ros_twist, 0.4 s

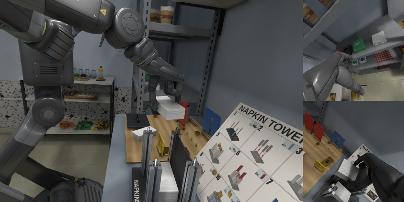R 290 -499 259, 15 -2 -99, 98 -13 15, 32, tips 15 13 124, 15 76 125, 6 45 62, -10 43 56, -22 42 51. L 338 426 400, 0 0 -100, -100 0 0, 96, tips 15 12 123, 21 -106 124, 4 -106 125, -13 -107 122, -28 -104 102. Base. Camera 39 -859 399, 46 83 -30, 88 -46 9

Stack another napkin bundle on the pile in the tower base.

right_twist: {linear: {x: -0.076, y: -0.122, z: -0.065}, angular: {x: 0.00, y: 0.01, z: -0.44}}
right_gripper: {position: 0.017}
right_thumb: {thumb_x: 0.000, thumb_y: 0.000, thumb_z: 0.000}
right_index: {index_x: 0.000, index_y: 0.000, index_z: 0.000}
right_middle: {middle_x: 0.000, middle_y: 0.000, middle_z: 0.000}
right_ring: {ring_x: 0.000, ring_y: 0.000, ring_z: 0.000}
right_little: {little_x: 0.000, little_y: 0.000, little_z: 0.000}
left_twist: {linear: {x: 0.000, y: 0.000, z: 0.000}, angular: {x: 0.00, y: 0.00, z: 0.00}}
left_gripper: {position: 0.096}
left_thumb: {thumb_x: 0.000, thumb_y: 0.000, thumb_z: 0.000}
left_index: {index_x: 0.000, index_y: 0.000, index_z: 0.000}
left_middle: {middle_x: 0.000, middle_y: 0.000, middle_z: 0.000}
left_ring: {ring_x: 0.000, ring_y: 0.000, ring_z: 0.000}
left_little: {little_x: 0.000, little_y: 0.000, little_z: 0.000}
cmd_vel: {linear: {x: 0.000, y: 0.000}, angular: {z: 0.000}}
